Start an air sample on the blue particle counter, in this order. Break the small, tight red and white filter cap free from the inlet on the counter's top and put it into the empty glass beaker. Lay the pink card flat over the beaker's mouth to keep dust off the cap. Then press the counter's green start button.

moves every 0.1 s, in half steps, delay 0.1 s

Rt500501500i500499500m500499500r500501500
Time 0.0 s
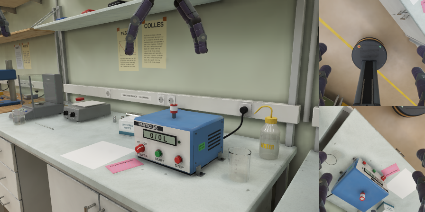C509 R504488399500600500400500491151t522413676i522587676m478587676r478413676e518422293 L374474409500600500600500509151t522588676i522412676m478412676r478588676e281423361

R502508520501498501500t500509500i500491500m500491500r500509500
R506518551504494502500t500512500i500488500m500488500r500512500
R511528574506490503500t500511500i500489500m500489500r500511500
R512532584506488503500t500508499i500490499m500490499r500510499
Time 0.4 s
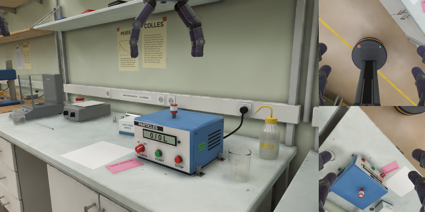C509 R504490406499600502401499487135t522423676i522577676m478577676r478423676e520425298 L374473409500600500600500509151t522588676i522412676m478412676r478588676e281423361

R510530580507488502500t500505500i500489500m500489500r500511500
R507522556507492502500t500505500i500489500m500489500r500511500
R504512534506494500500t500506500i500488500m500488500r500512500e504582534 L497498497
R502506526504496499500t500508500i500489500m500489500r500511500e501606537
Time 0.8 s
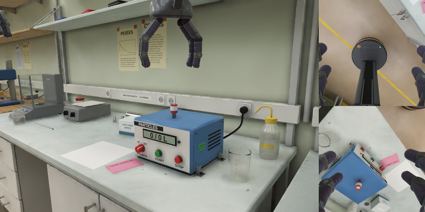C509 R507497421496600505402497480115t522430676i522565676m478565676r478435676e522442312 L375474410500600500600500509151t522588676i522412676m478412676r478588676e281423361

R503510527504496499500t500508500i500489500m500489500r500511500e493598536
R501510531504496499500t500508500i500488500m500488500r500512500e488570535
R503514530503496500500t500509500i500488500m500488500r500512500e487552531
R504516540504494502500t500509500i500488500m500488500r500512500e484544536
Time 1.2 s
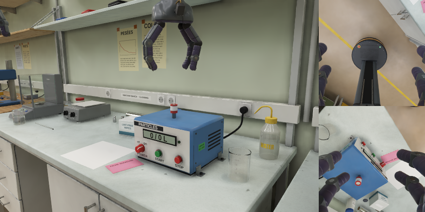C509 R508499427495600508403497477091t522440676i522551676m478551676r478449676e521462319 L374474409500600500600500509151t522588676i522412676m478412676r478588676e281423361

R510524564507488502500t500509500i500490500m500490500r500510500e475548555
R510532585510484502500t500509500i500495500m500495500r500505500e467544568 L500500497
R510538597513484502500t500511500i500496500m500496500r500504500
R512542600514484501500t500507500i500499500m500499500r500501500
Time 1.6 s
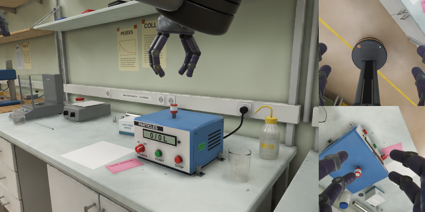C509 R509505442491599512406496467069t522452676i522540676m478540676r478460676e516472331 L374473409500600500600500509151t522588676i522412676m478412676r478588676e281423361

R514544598514484501500t500507499i500487498m500487498r500513498
R512544597514484501500t500504500i500499500m500499500r500501500
R513546594513486499500t500507499i500491498m500491498r500509498
R513548586513488499500t500502501i500505501m500505501r500495501
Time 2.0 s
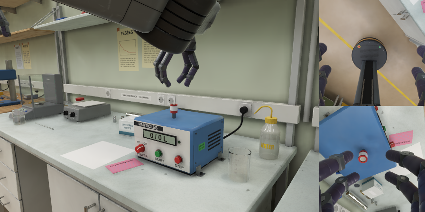C509 R512515464487597518411496455055t522460676i522534675m478534675r478466675e506476348 L374474409500600500600500509151t522588676i522412676m478412676r478588676e281423361

R510548567511490498500
R506542543509494498500i500506501m500506501r500494501
R505522520
hold
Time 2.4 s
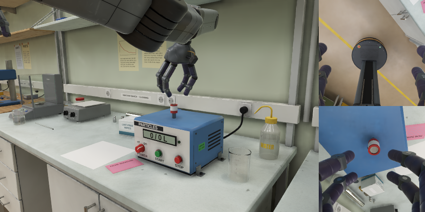C509 R513524476485596522414498449057t522461676i522538676m478538676r478462676e496475359 L374474410500600500600500509151t522588676i522412676m478412676r478588676e281423361

hold
hold
hold
R491518505t500503500i500498500m500498500r500502500
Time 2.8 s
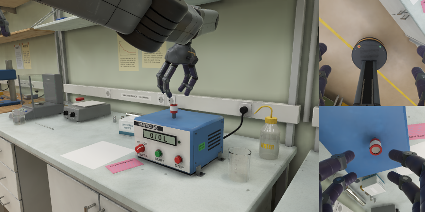C509 R514524476486596524414500449058t522461676i522539676m478539676r478461676e496475359 L374473409500600500600500509151t522588676i522412676m478412676r478588676e281423361

R484536509t500506500i500495500m500495500r500505500
R481540509
R484536506t500506500i500495500m500495500r500505500
R488530505t500504500i500495500m500495500r500505500
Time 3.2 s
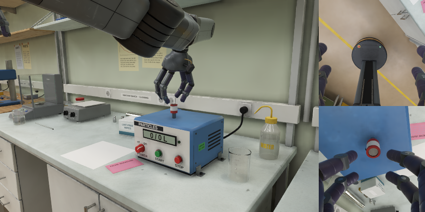C509 R510531478486596523414500450048t522467676i522535676m478535676r478465676e495477360 L374474410500600500600500509151t522588676i522412676m478412676r478588676e281423361

R493524501t500503499i500497499m500497499r500503499
R497518500t500509497i500489497m500489497r500511497
R500514500t500503499i500497499m500497499r500503499
R500508500t500505499i500493499m500493499r500507499
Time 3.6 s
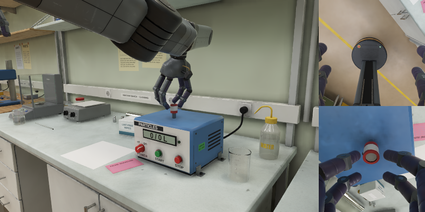C509 R509536479486596524414500450033t522474675i522527674m478527674r478473674e494479360 L374474409500600500600500509151t522588676i522412676m478412676r478588676e281423361

Rt500496502i500503502m500503502r500497502
Rt500496501
hold
Rt500504500i500496500m500496500r500504500
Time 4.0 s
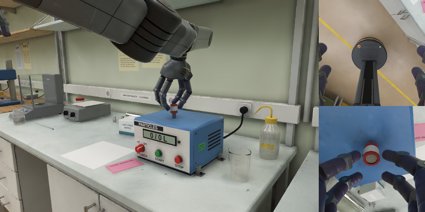C509 R509537479486596524414500450037t522472676i522528676m478528676r478472676e494480360 L374474409500600500600500509151t522588676i522412676m478412676r478588676e281423361

R500500500t500512500i500488500m500488500r500512500
R499502501t500512500i500488500m500488500r500512500
Rt500503499i500495499m500495499r500505499
R497502500t500510494i500483492m500486493r500514493
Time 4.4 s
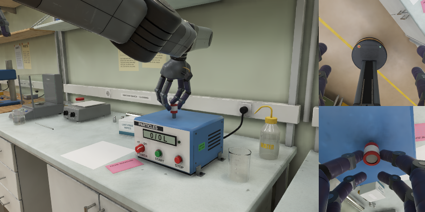C509 R509537479486596524414500450024t522479677i522522677m478518676r478482676e494479360 L374473409500600500600500509151t522588676i522412676m478412676r478588676e281423361

R497504500t500519490i500471485m500476487r500524487
Rt500524489i500468483m500473485r500527485
Ri500468484m500481490r500519490
Rt500526489i500466484m500480490r500520490
hold
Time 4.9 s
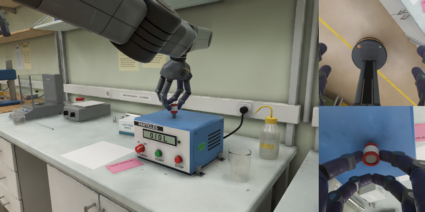C509 R509538479486596524414500449021t522479675i522520675m478507670r478493670e493480360 L374474409500600500600500509151t522588676i522412676m478412676r478588676e281423361

R500494500
R500488500
R499476499
R503468494i500465482
R522464480
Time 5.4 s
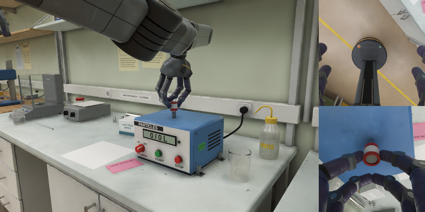C509 R509534479486596524414500450021t522480675i522520675m478507670r478493670e494479360 L374474410500600500600500509151t522588676i522412676m478412676r478588676e281423361

R544466462
R566486445
R580506436
R584516432
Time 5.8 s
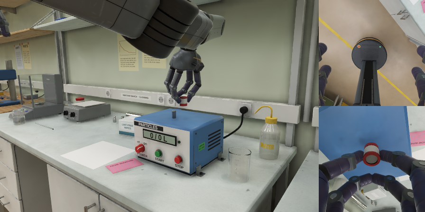C509 R520530470486596524414500450021t522480675i522520675m478507670r478493670e500478354 L374474409500600500600500509151t522588676i522412676m478412676r478588676e281423361

R580520433e534508448
R578524434 L497500500
R578528434
R578532434
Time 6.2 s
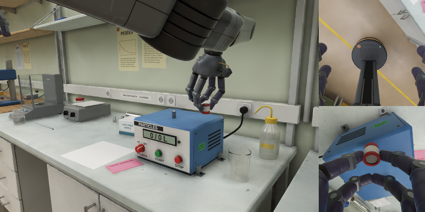C509 R538534455486596524414500450021t522480675i522520675m478507670r478493670e508479342 L374474409500600500600500509151t522588676i522412676m478412676r478588676e281423361

R577534436
R577538436
R572542440
R556546455
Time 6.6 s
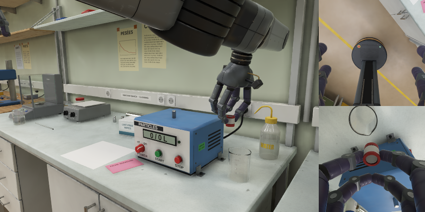C509 R555543441486596524414500450021t522480675i522520675m478507670r478493670e513478333 L374473409500600500600500509151t522588676i522412676m478412676r478588676e281423361

R537542469
R516526485
hold
hold
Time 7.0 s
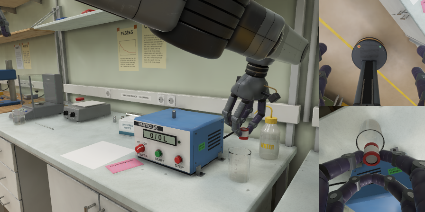C509 R562550435485596524414500449021t522480675i522520675m478507670r478493670e514479331 L374474409500600500600500509151t522588676i522412676m478412676r478588676e281423361

hold
R501500499
R501500499
R498512504
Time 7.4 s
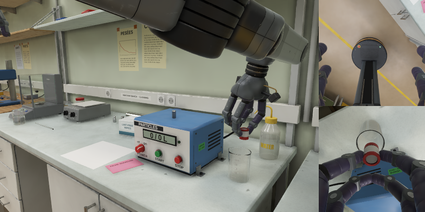C509 R563550435486596524414500450021t522480675i522520675m478507670r478493670e514479331 L374474409500600500600500509151t522588676i522412676m478412676r478588676e281423361

R492532512
R491546517
R494546517
R497538511
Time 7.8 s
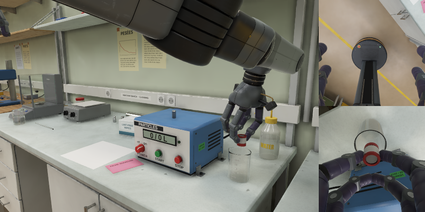C509 R561557437486596524414499449021t522480675i522520675m478507670r478493670e512481334 L374474409500600500600500509151t522588676i522412676m478412676r478588676e281423361

R497528506
R499516499
hold
hold
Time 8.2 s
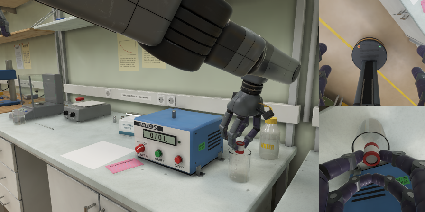C509 R561563438486596524414500450021t522480675i522520675m478507670r478493670e509483338 L374474409500600500600500509151t522588676i522412676m478412676r478588676e281423361

hold
hold
R500502500t500513495i500481493m500490495r500510495
R500502500t500501500i500499500m500499500r500501500
R500502500t500499500i500501500m500501500r500499500
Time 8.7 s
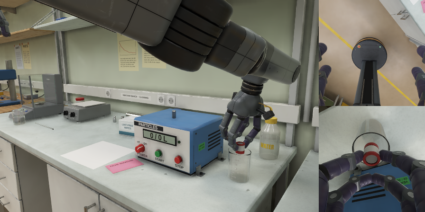C509 R561563438486596524414500450022t522479675i522520675m478507670r478493670e509483337 L374474409500600500600500509151t522588676i522412676m478412676r478588676e281423361

R499498499t500497500i500502500m500502500r500498500
R490474498t500497500i500503500m500503500r500497500
R480446493501498499500t500492500i500507500m500513502r500487502
R460428488502488496500t500484500i500516500m500524504r500476504
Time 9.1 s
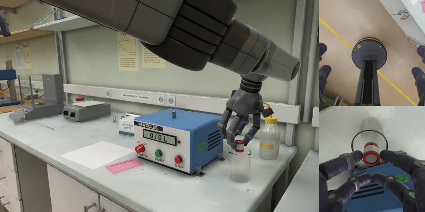C509 R560559439486596524414500450029t522476675i522524676m478510671r478490671e510483336 L374474410500600500600500509151t522588676i522412676m478412676r478588676e281423361

R437424481499478493500t500479500i500521500m500531504r500469504
R422430482498470491500t500485500m500525503r500475503
R414440486499466493500
R411452489499464493500m500507501r500493501
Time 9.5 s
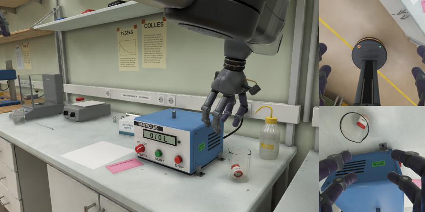C509 R546544435489597522424506435069t522455676i522544676m478541675r478459675e518476322 L374473409500600500600500509151t522588676i522412676m478412676r478588676e281423361

R411462492497464494500i500501500
R412470496497464494500m500502500
R411476500497464494500r500499500
R412486501496464493500
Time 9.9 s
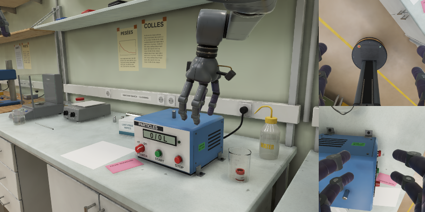C509 R527536434490598518444509417071t522455676i522545676m478545676r478455676e521466317 L374474409500600500600500509151t522588676i522412676m478412676r478588676e281423361

R415494507498464491500
R416502512499464493500
R417510513497466494500
R419516515497466494500
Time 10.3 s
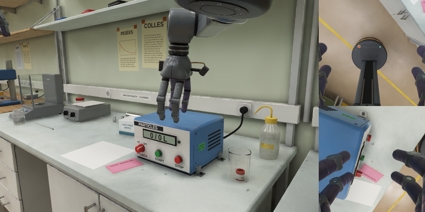C509 R508536435493599514469511405071t522455676i522545676m478546676r478455676e520470319 L374474409500600500600500509151t522588676i522412676m478412676r478588676e281423361

R421520517497466494500
R423526519496464493500
R425532522496464493500
R428538525497466494500
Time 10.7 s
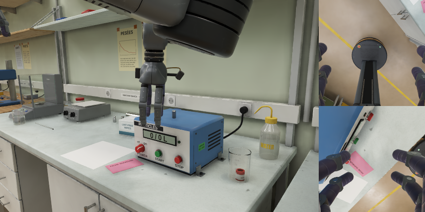C509 R491541439495599509497509400071t522455676i522545676m478546676r478455676e515480327 L374473409500600500600500509151t522588676i522412676m478412676r478588676e281423361

R429542526497466494500
R432548527497464494500
R432552529497464494500
R433558531496466496500
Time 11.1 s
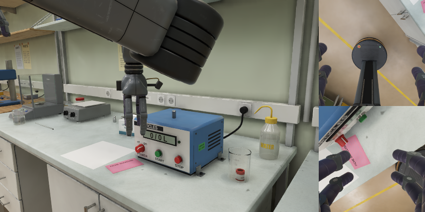C509 R476551445497600505524506403071t522455676i522545676m478546676r478455676e507488338 L374474409500600500600500509151t522588676i522412676m478412676r478588676e281423361

R436564534497466497500
R440572535497466497500
R446576533499468496500
R459570526499474496500
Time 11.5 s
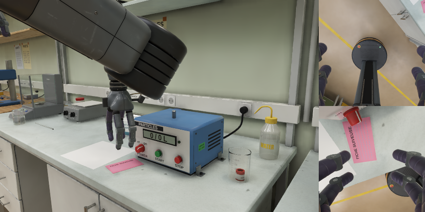C509 R462566452499600501549501413071t522455676i522545676m478546676r478455676e495495349 L374474409500600500600500509151t522588676i522412676m478412676r478588676e281423361

R475556517499482499500
R488532508500490500500
hold
hold
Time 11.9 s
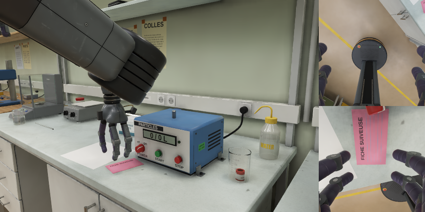C509 R457576456500600499559499419071t522455676i522545676m478546676r478455676e487498355 L374474410500600500600500509151t522588676i522412676m478412676r478588676e281423361

hold
R500520500
R500540503500502500500
R501546501
